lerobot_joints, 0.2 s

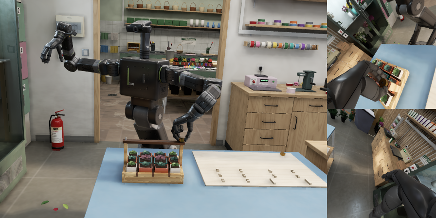R joints 71 83 -17 110 -90 108 -157, 326 -437 446, 0 0 -100, 100 0 0, 96, tips 15 -12 123, 21 106 124, 4 106 125, -13 107 122, -28 104 102. L joints 83 67 -83 58 124 -95 -100, 434 485 180, 1 0 -100, 2 100 0, 20, tips 15 -29 124, 23 -64 125, 6 -64 125, -10 -43 56, -22 -41 51. Torso joints 368. Base. Camera 1631 989 657, -86 -44 -26, -46 88 5
{"right_j1.pos": 70.7, "right_j2.pos": 83.2, "right_j3.pos": -16.6, "right_j4.pos": 110.2, "right_j5.pos": -89.6, "right_j6.pos": 107.9, "right_j7.pos": -156.7, "right_grip.pos": 100, "right_thumb_x.pos": 14.9, "right_thumb_y.pos": -12.0, "right_thumb_z.pos": 123.1, "right_index_x.pos": 21.1, "right_index_y.pos": 105.7, "right_index_z.pos": 124.2, "right_middle_x.pos": 3.9, "right_middle_y.pos": 106.3, "right_middle_z.pos": 125.3, "right_ring_x.pos": -12.5, "right_ring_y.pos": 106.7, "right_ring_z.pos": 121.6, "right_little_x.pos": -28.2, "right_little_y.pos": 104.4, "right_little_z.pos": 102.2, "left_j1.pos": 82.7, "left_j2.pos": 67.4, "left_j3.pos": -82.7, "left_j4.pos": 57.7, "left_j5.pos": 124.0, "left_j6.pos": -95.2, "left_j7.pos": -99.7, "left_grip.pos": 21, "left_thumb_x.pos": 15.4, "left_thumb_y.pos": -28.8, "left_thumb_z.pos": 123.8, "left_index_x.pos": 23.1, "left_index_y.pos": -63.6, "left_index_z.pos": 124.8, "left_middle_x.pos": 6.4, "left_middle_y.pos": -63.9, "left_middle_z.pos": 125.0, "left_ring_x.pos": -10.0, "left_ring_y.pos": -42.6, "left_ring_z.pos": 56.1, "left_little_x.pos": -21.7, "left_little_y.pos": -41.4, "left_little_z.pos": 51.0, "t1.pos": 368.1, "forward.pos": 0.0, "left.pos": 0.0, "turn_left.pos": 0.0}

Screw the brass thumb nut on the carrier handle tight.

{"right_j1.pos": 71.1, "right_j2.pos": 82.9, "right_j3.pos": -16.6, "right_j4.pos": 110.1, "right_j5.pos": -89.7, "right_j6.pos": 108.3, "right_j7.pos": -156.7, "right_grip.pos": 100, "right_thumb_x.pos": 14.9, "right_thumb_y.pos": -12.0, "right_thumb_z.pos": 123.1, "right_index_x.pos": 21.1, "right_index_y.pos": 105.6, "right_index_z.pos": 124.3, "right_middle_x.pos": 3.9, "right_middle_y.pos": 106.3, "right_middle_z.pos": 125.3, "right_ring_x.pos": -12.6, "right_ring_y.pos": 106.7, "right_ring_z.pos": 121.6, "right_little_x.pos": -28.2, "right_little_y.pos": 104.3, "right_little_z.pos": 102.2, "left_j1.pos": 89.2, "left_j2.pos": 62.3, "left_j3.pos": -93.1, "left_j4.pos": 51.2, "left_j5.pos": 126.1, "left_j6.pos": -101.8, "left_j7.pos": -112.9, "left_grip.pos": 5, "left_thumb_x.pos": 14.3, "left_thumb_y.pos": -39.8, "left_thumb_z.pos": 120.8, "left_index_x.pos": 22.8, "left_index_y.pos": -58.3, "left_index_z.pos": 123.2, "left_middle_x.pos": 6.1, "left_middle_y.pos": -56.8, "left_middle_z.pos": 123.0, "left_ring_x.pos": -10.5, "left_ring_y.pos": -42.1, "left_ring_z.pos": 56.6, "left_little_x.pos": -21.3, "left_little_y.pos": -41.5, "left_little_z.pos": 50.9, "t1.pos": 367.0, "forward.pos": 0.0, "left.pos": 0.0, "turn_left.pos": 0.0}
